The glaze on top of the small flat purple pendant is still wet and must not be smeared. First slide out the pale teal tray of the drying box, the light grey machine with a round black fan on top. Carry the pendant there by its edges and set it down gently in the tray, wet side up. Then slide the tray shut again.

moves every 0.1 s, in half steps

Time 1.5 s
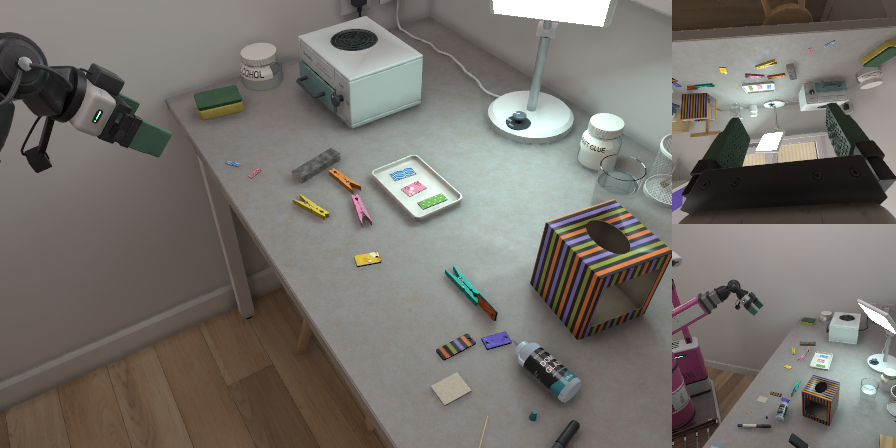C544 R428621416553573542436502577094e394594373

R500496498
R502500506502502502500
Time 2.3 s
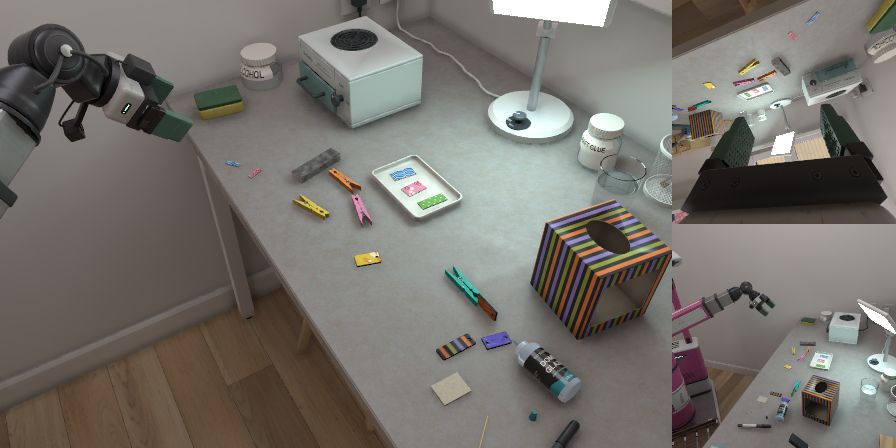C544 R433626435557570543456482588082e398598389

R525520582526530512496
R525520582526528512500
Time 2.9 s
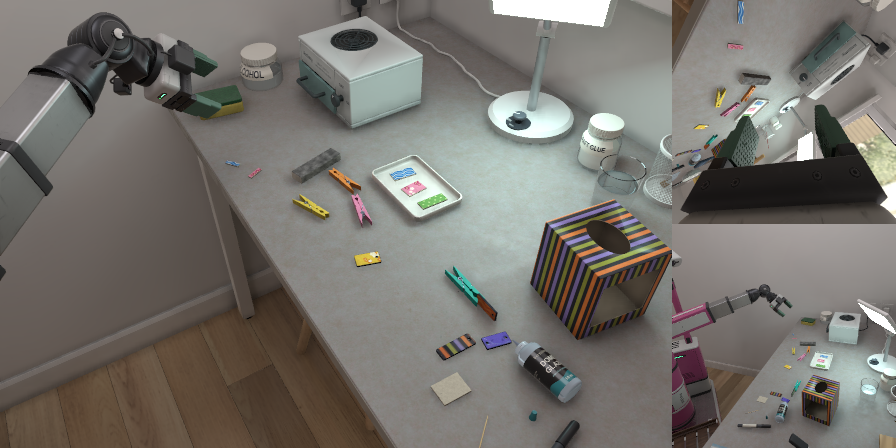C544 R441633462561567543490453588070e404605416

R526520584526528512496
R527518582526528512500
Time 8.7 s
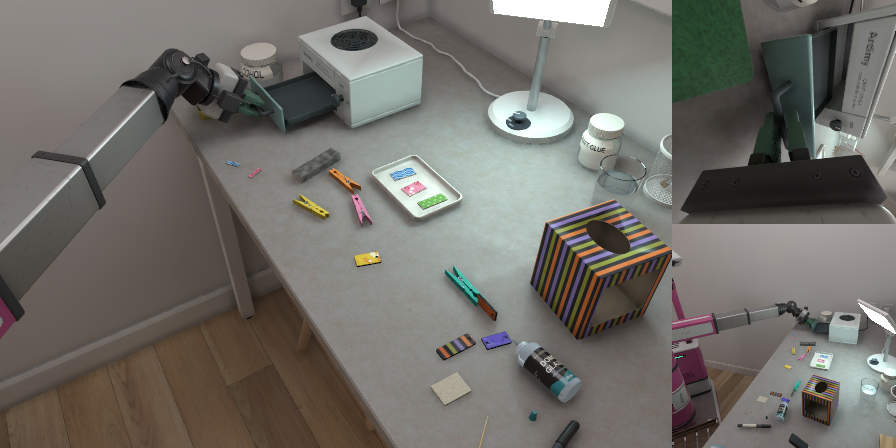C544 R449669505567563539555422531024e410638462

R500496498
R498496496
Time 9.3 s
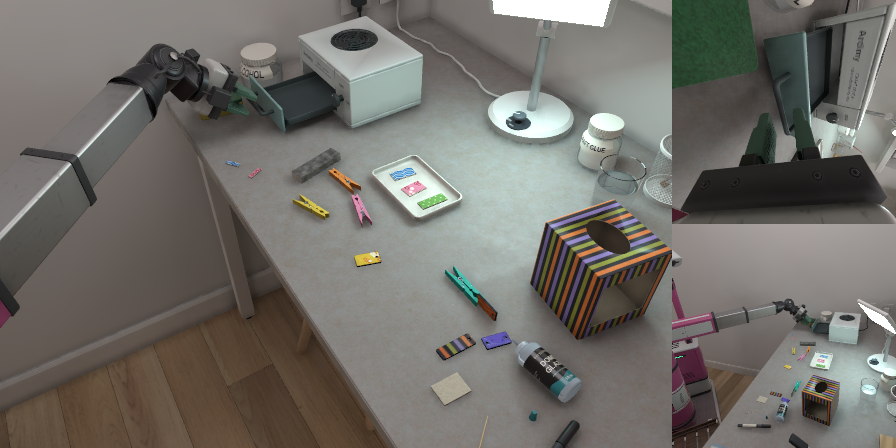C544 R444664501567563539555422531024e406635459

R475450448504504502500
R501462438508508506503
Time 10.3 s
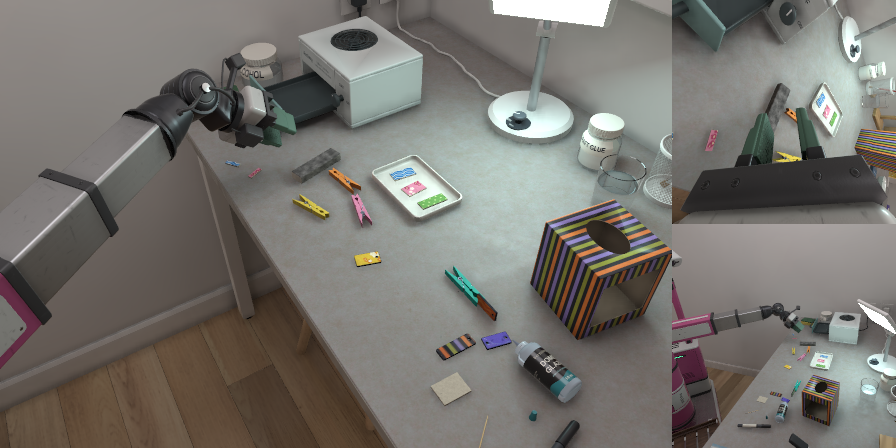C544 R470656461567563539572432486034e426627421

R574494411522522512500
R574492411522522514500
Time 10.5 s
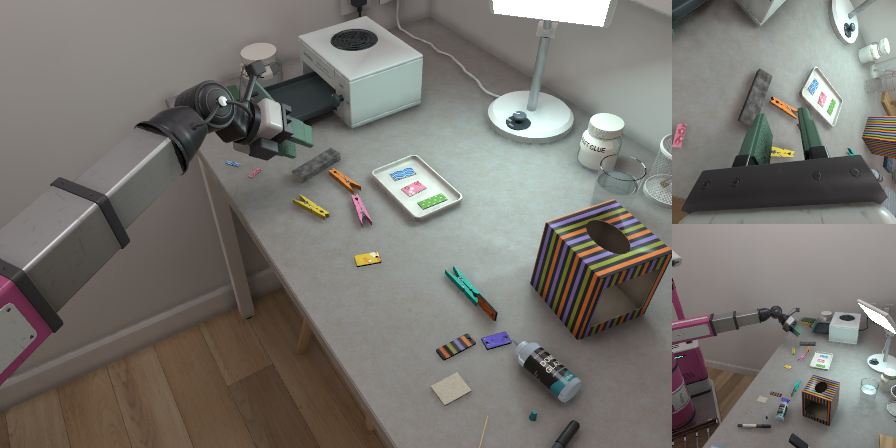C544 R476656454567563539573436478034e432627413

R576492413522522514500
R574494413522522516503
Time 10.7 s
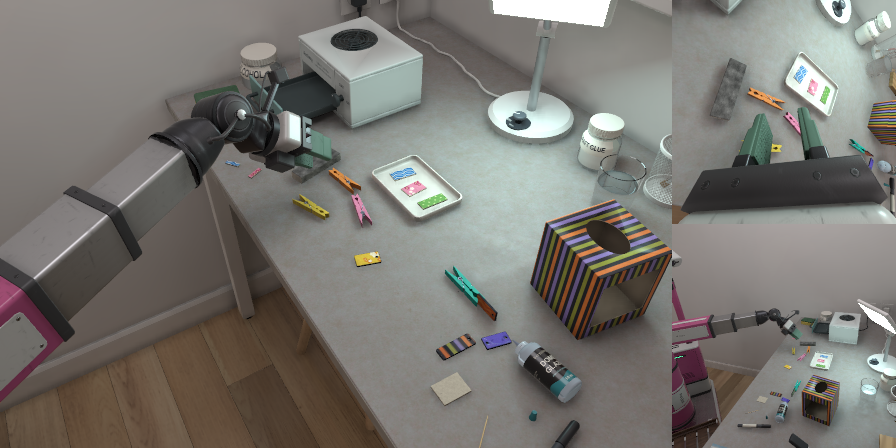C544 R484656445566564539575442467034e439626405

R569496417516522520500
R563496421510522526500
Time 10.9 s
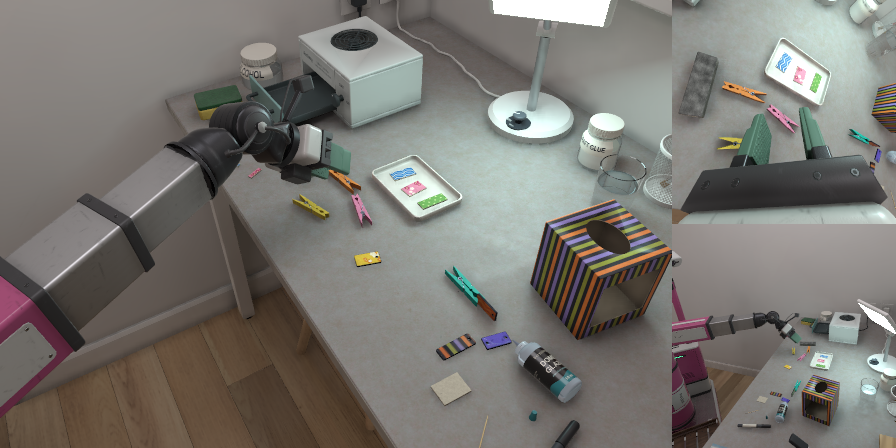C544 R493656434564568537576452456037e446625397

R561496423505522530500
R559498423505522532503
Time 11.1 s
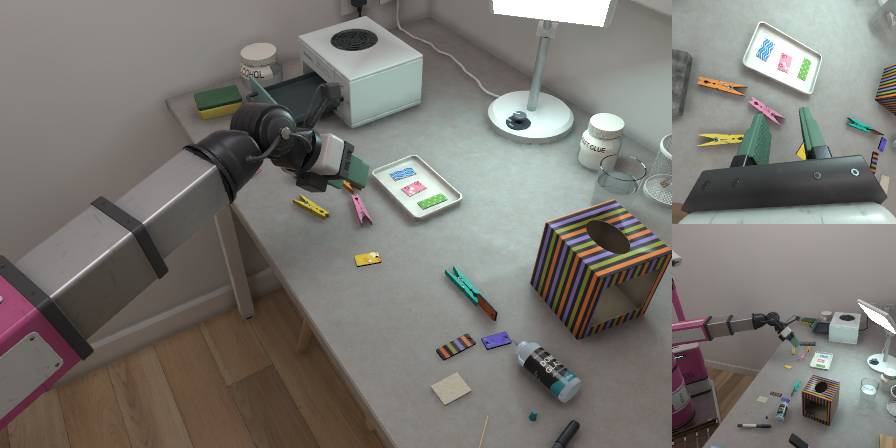C544 R500655426558574534577462449040e454623392

R559498423503522532500
R559496425501524532500
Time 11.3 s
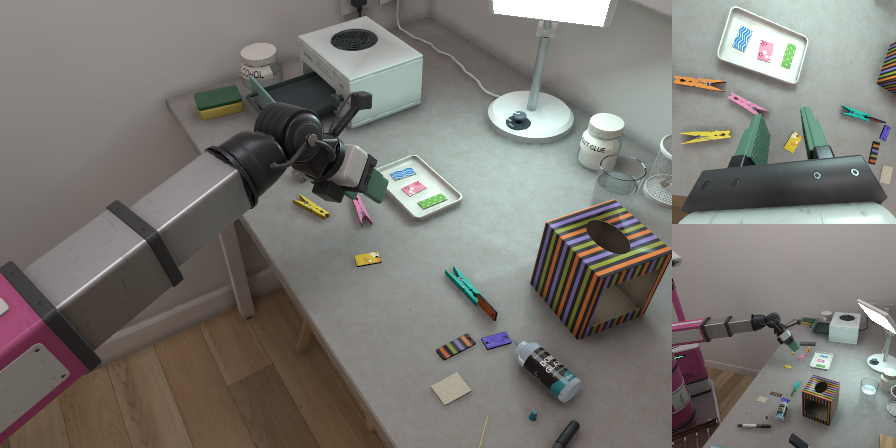C544 R504656420553579531577470444040e462620387

R559496425501524530500
R559498423499526530503
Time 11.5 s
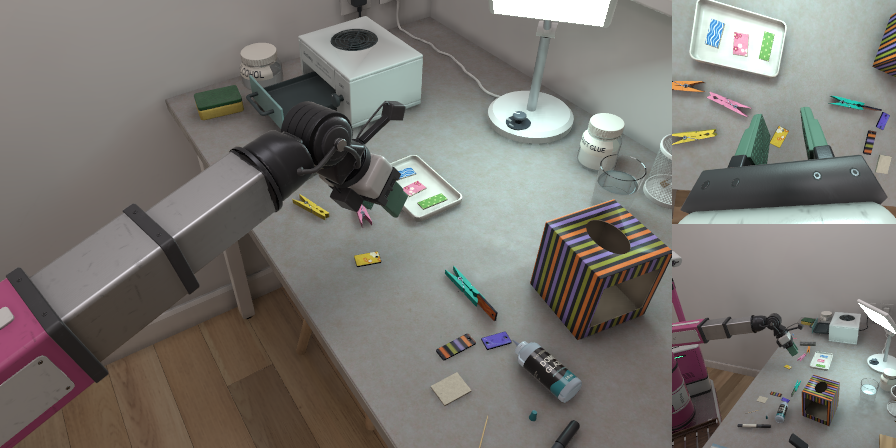C544 R512655411545585526574481436043e471617382

R559498421499526530500
R559496423497526528500
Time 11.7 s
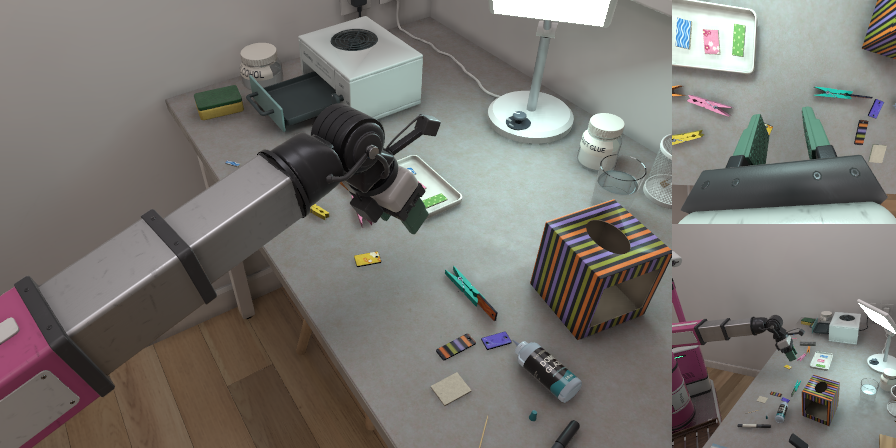C544 R518655403537590522569489429043e480615377

R559496423497526528500
R559498423495528528503
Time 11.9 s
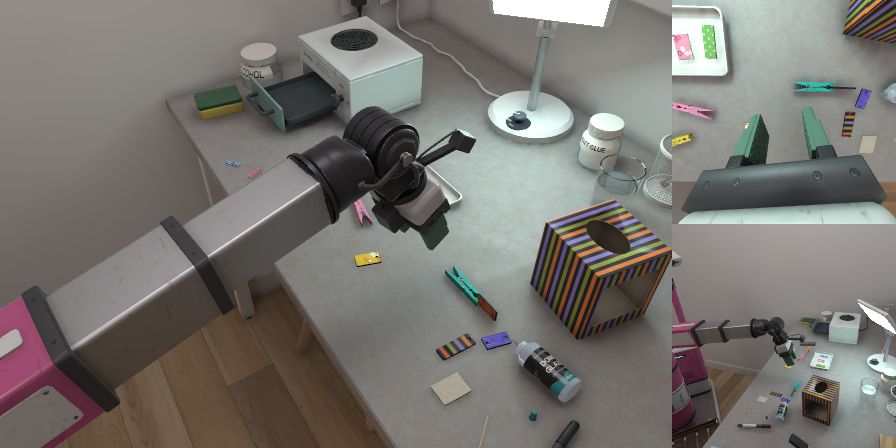C544 R525655395530594518563495423046e489614372

R559504423496528526500
R557508425494528526500
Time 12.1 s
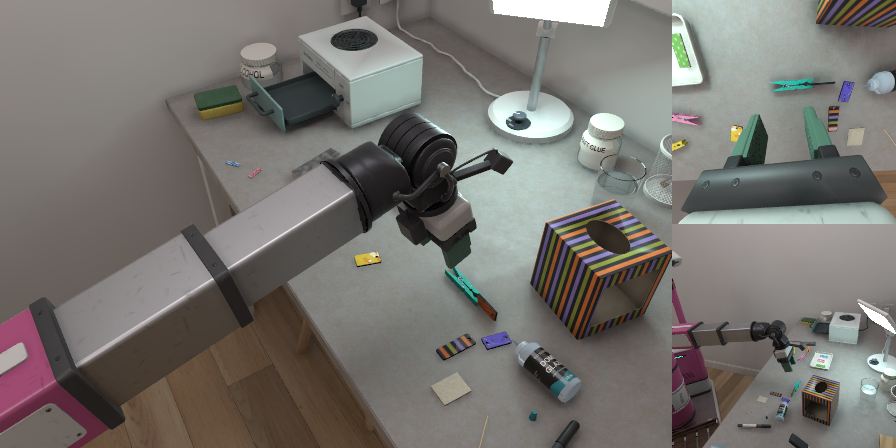C544 R531656387522597513555499417046e498613368

R557514425492528526500
R557518425492530524503
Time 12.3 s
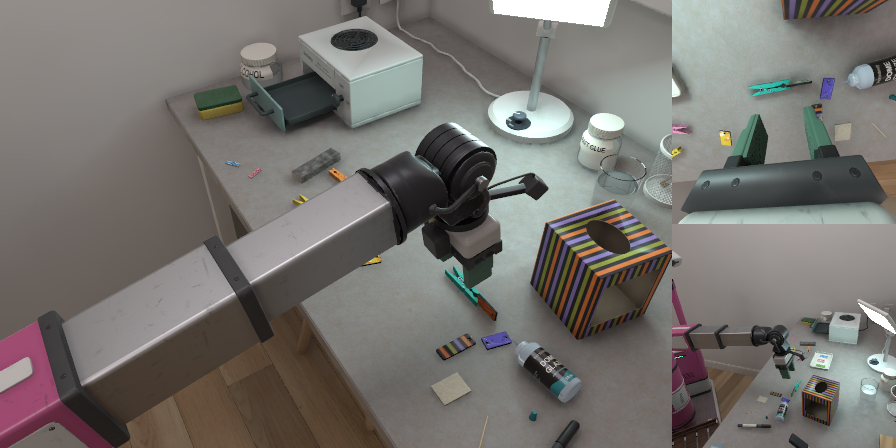C544 R535657381516598509549500413046e507613363

R553524429490528524500
R547526435490526522500
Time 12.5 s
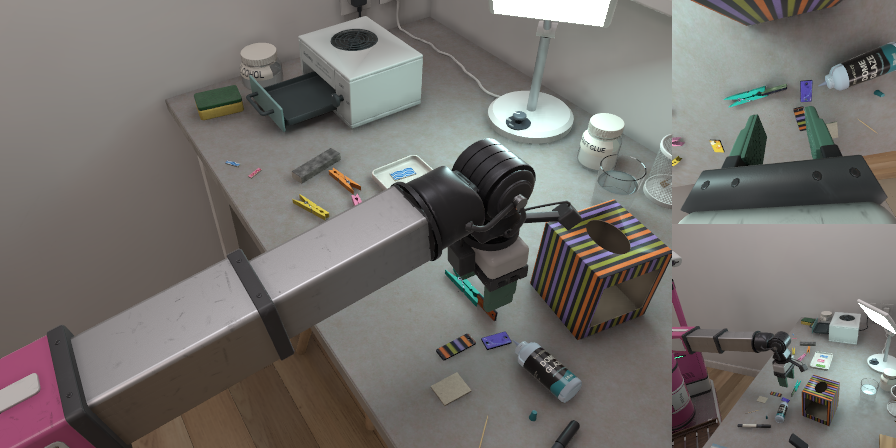C544 R541660374508600505539501408049e516615359

R537520453492520516500
R523514468494514510500
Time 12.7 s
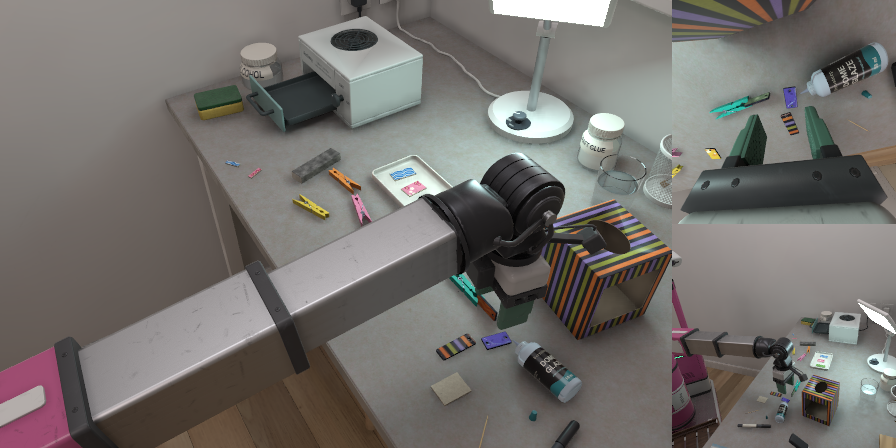C544 R546663368501600501531500405049e523617356

R510506484
hold
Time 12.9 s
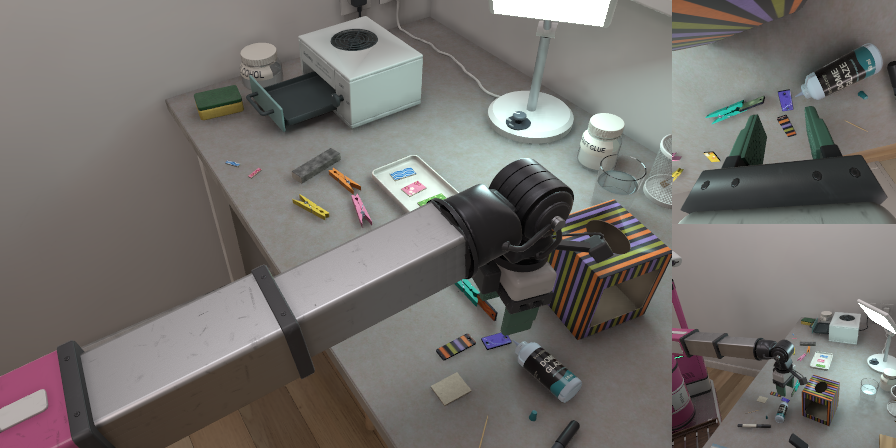C544 R547664367500600500529500404049e525618355

hold
hold
R494502496500504500481
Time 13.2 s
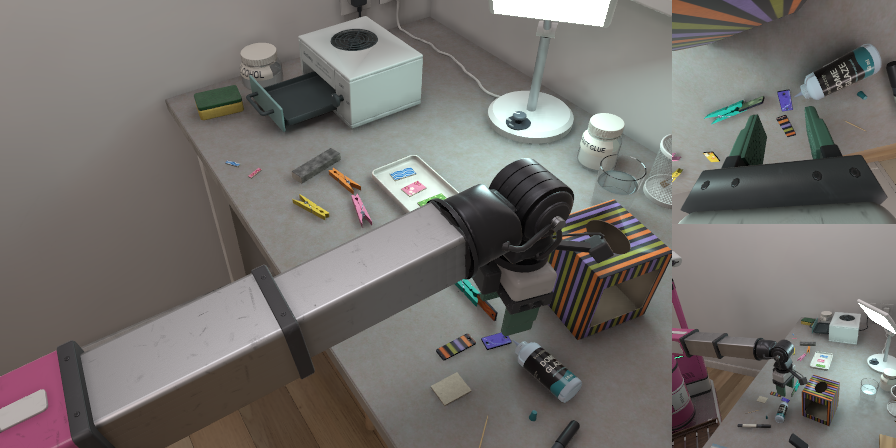C544 R547664367500600499529500404049e525618355

R488512494500510500500
R482526490502518500500
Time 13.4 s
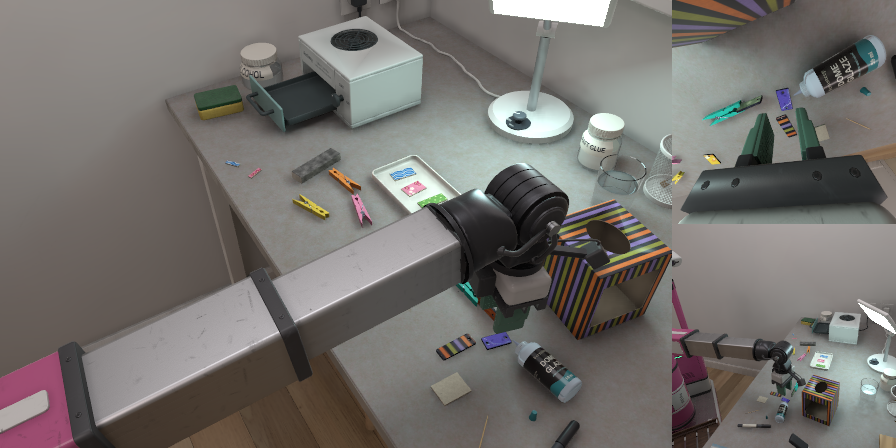C544 R545666366500600499524500403030e524619355

R480536488502520500500
R486540490500514500500
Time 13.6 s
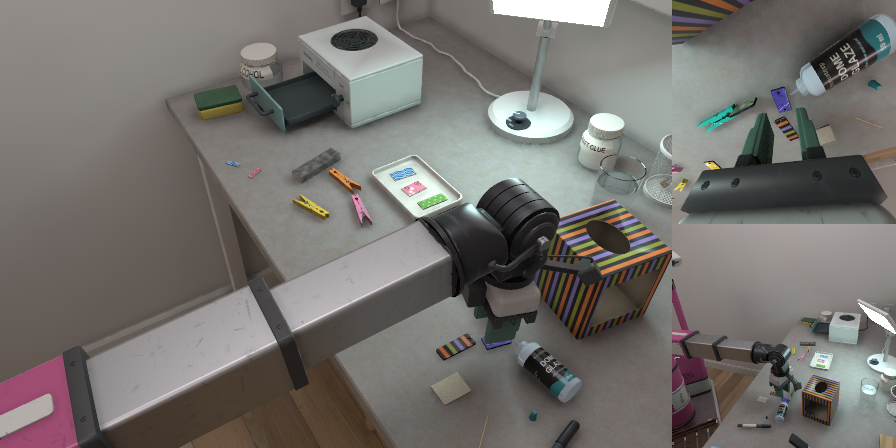C544 R544669365500600500518500402030e522623353

R494536496
R498526498
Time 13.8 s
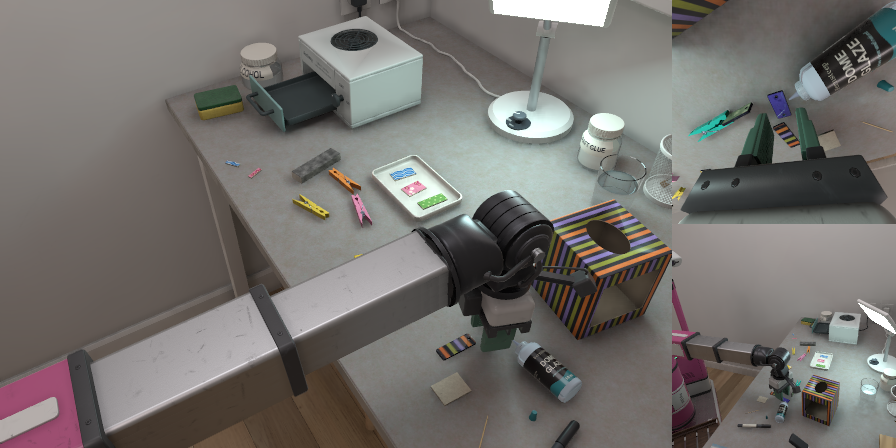C544 R543674365500600500516500401030e521626353

R500518498
R500510498
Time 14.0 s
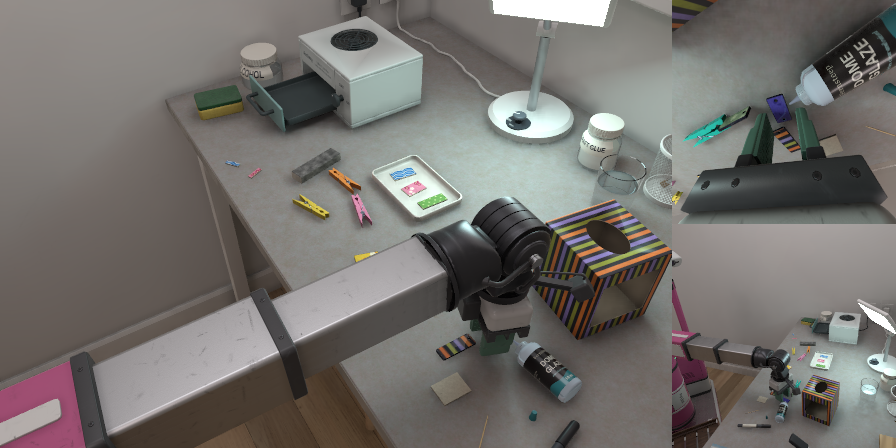C544 R543676365500600500516500401030e521628353

hold
hold
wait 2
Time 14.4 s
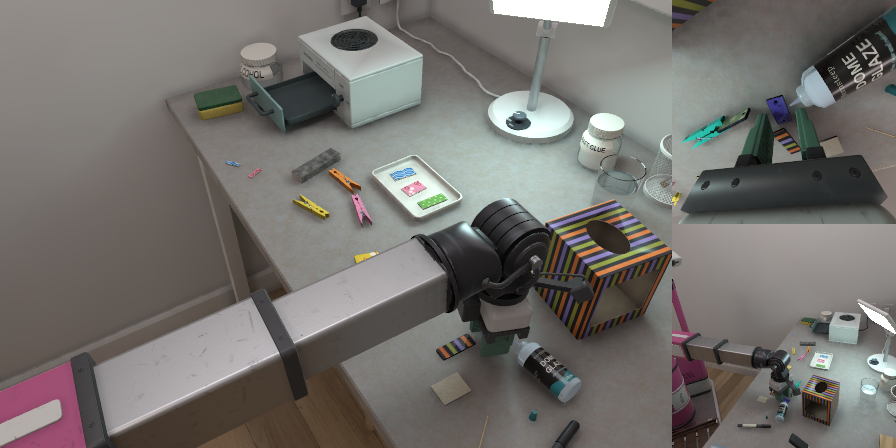C544 R543676365500600500516500401030e521629353

R502500500
R504502502
